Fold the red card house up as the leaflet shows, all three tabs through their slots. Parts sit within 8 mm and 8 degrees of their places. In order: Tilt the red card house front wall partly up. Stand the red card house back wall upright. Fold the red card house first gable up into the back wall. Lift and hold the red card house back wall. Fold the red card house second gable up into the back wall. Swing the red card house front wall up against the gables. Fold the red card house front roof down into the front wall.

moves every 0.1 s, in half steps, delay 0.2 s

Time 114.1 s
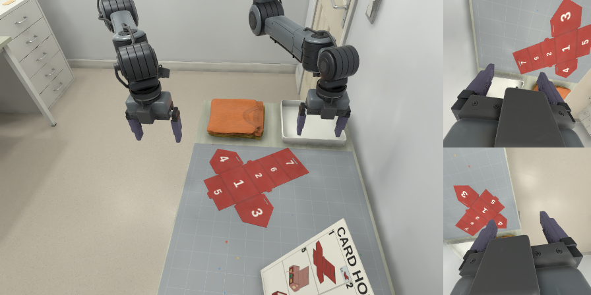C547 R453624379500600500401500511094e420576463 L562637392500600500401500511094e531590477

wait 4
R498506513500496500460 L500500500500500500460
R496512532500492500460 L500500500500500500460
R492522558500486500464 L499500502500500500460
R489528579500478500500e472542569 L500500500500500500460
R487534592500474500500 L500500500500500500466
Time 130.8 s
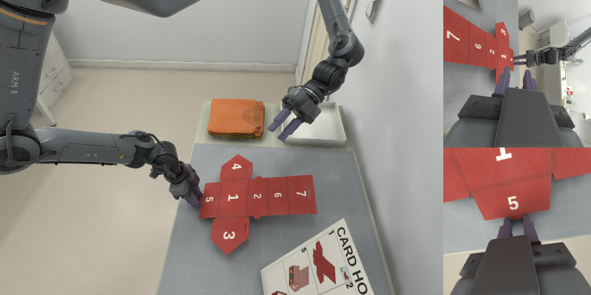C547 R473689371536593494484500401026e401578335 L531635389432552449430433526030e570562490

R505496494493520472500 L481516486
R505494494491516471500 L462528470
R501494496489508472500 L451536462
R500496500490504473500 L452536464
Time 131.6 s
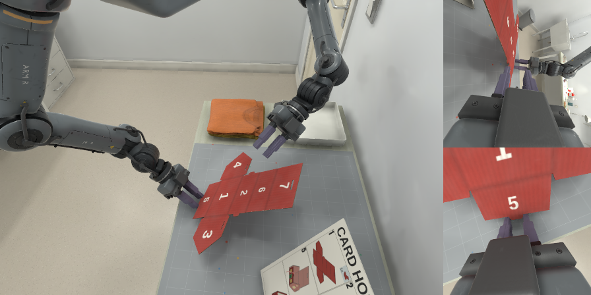C547 R473687369567570476465500406026e401580349 L519644380432552449430433526030e564572481

R500500500498500496500
R500500500
hold
hold
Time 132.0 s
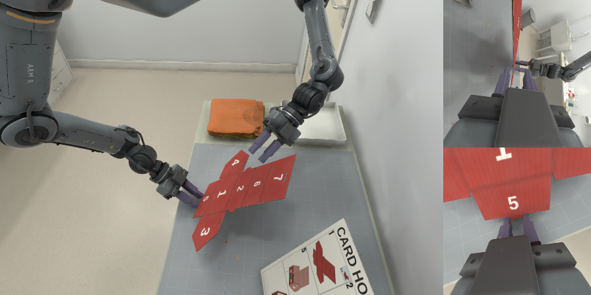C547 R474687369570567474465500406026e402580351 L517645379432552449430433526030e563573480

L498514489503500510500
L494526478507500518500
L479528472505500514500
L469526475502500504500
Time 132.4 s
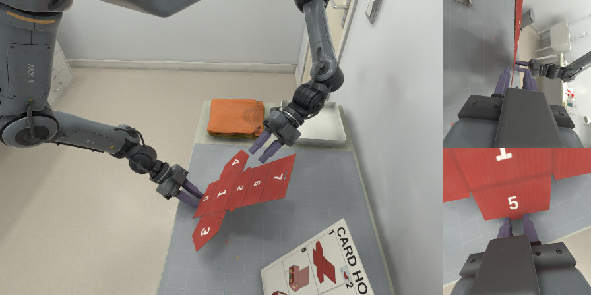C547 R474687369570567474465500406026e402580351 L517647377429550449433430524030e563575475

L470520483
L482512487
L493506492
hold
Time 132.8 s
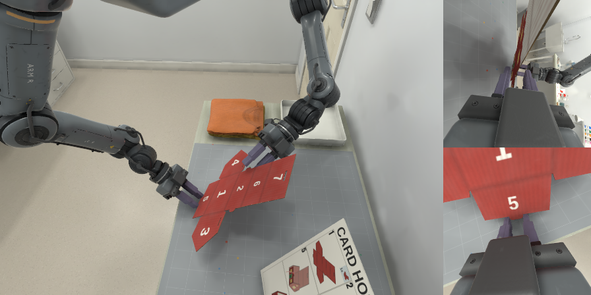C547 R474687369570567474465500406026e402580351 L511652372427548450436427523030e560578469

hold
L500500503500500500470
hold
L500500500
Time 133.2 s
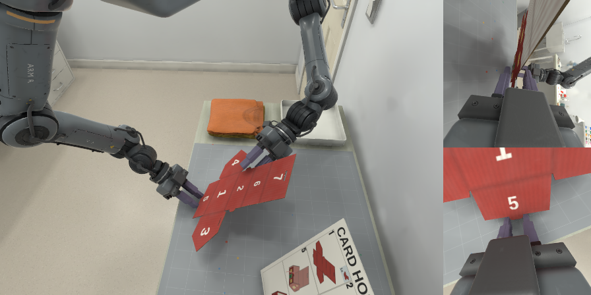C547 R474687369570567474465500406026e402580351 L511653372428548450436427523030e559578469

hold
hold
hold
hold
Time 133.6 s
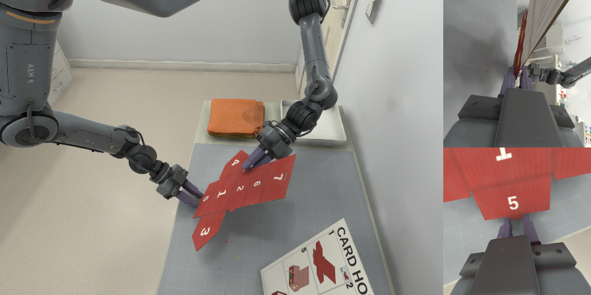C547 R474687369570567474465500406026e402580351 L511653372428548450436427523001e559578469

hold
hold
hold
R500500500500500500517
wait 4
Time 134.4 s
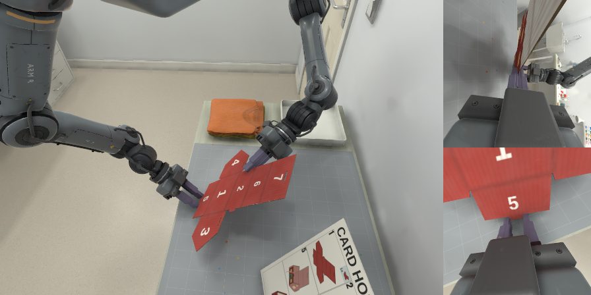C547 R474687369570567474465500406027e402580351 L511653372428548450436427523001e559578469

hold
R489496502500494500500
R471486506500482500500
R460478500500476500500
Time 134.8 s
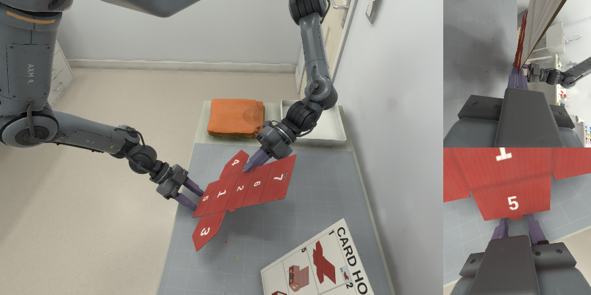C547 R474687369570567475466500406043e401580350 L511653372428548450436427523001e559578469

R462476492499474502500 L498498499498500499500
R470476483499472502500 L501500498498502493500
R477474473500472500500e487470416 L503500500494504488500
R476472465500472500500 L503502500492506484500
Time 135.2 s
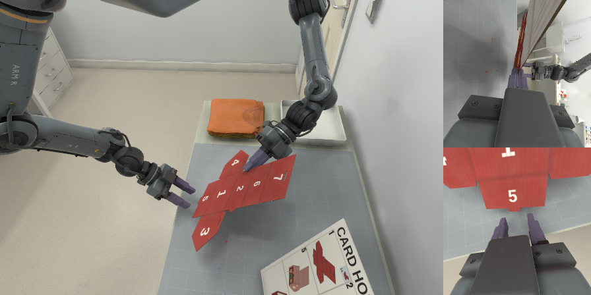C547 R466682369573567487483499401043e395574337 L510653372428548450435428524001e560578470

R474472461500472500500 L503502500490508483500
R471476459502474501469 L504504498490508483500
R470480456500474500500 L505504496491506481500
R473488453500472500500 L507506498490506480500
